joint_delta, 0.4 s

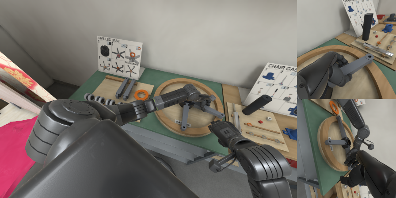R joints 21 27 -38 137 19 -91 -9, 368 -99 168, 35 -24 -91, 57 82 0, 42, tips 15 18 124, 21 75 125, 4 75 125, -12 76 122, -27 78 110. L joints 38 10 -40 74 33 -53 36, 572 -10 64, -4 -47 -88, -99 11 -1, 25, tips 16 -27 124, 22 -67 125, 4 -67 125, -12 -65 122, -26 -64 109. Torso joints 348. Base. Head 39 52. Camera 54 46 652, 47 38 -80, 63 -78 -1

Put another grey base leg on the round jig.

R500500500500500500500499t500500500m500500500r500500500l500500500 L497499499493499509496485t501459480i498525490m501513495r501508497l501502500 B500500500
